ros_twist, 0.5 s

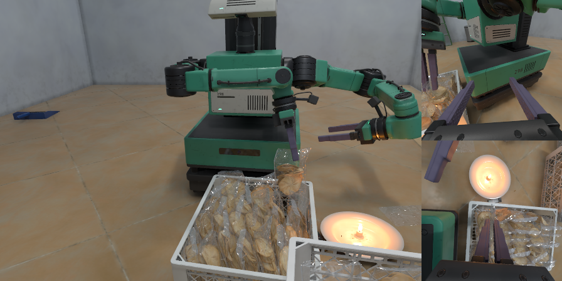R 309 181 237, 25 24 -94, 97 -2 25, 7. L 170 282 261, -41 -87 -29, -91 42 4, 80. Camera 1188 156 622, -90 -24 -36, -24 97 -5

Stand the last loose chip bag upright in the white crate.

right_twist: {linear: {x: 0.000, y: 0.001, z: -0.134}, angular: {x: 0.00, y: 0.00, z: 0.00}}
right_gripper: {position: 0.008}
left_twist: {linear: {x: 0.000, y: 0.000, z: 0.000}, angular: {x: 0.00, y: 0.00, z: 0.00}}
left_gripper: {position: 0.080}
